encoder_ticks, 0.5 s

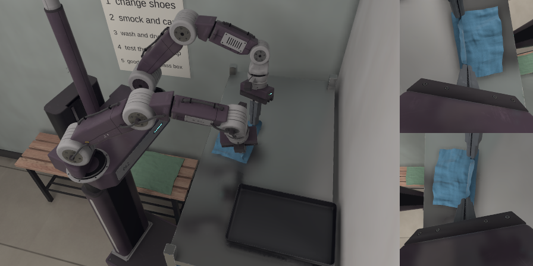R joints -21 49 54 24 73 -101, 504 96 49, -6 40 -92, 91 41 12, 1. L joints 15 32 82 14 66 -126, 489 242 47, 6 -21 -98, -96 26 -12, 2. Torso joints 935. Camera 791 -624 946, -37 59 -72, 88 47 -6
1805,2606,2663,2324,2876,902,1,2217,2416,2977,2207,2800,611,2,935

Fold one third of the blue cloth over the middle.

1806,2621,2668,2331,2894,780,22,2225,2418,3010,2217,2788,474,17,935
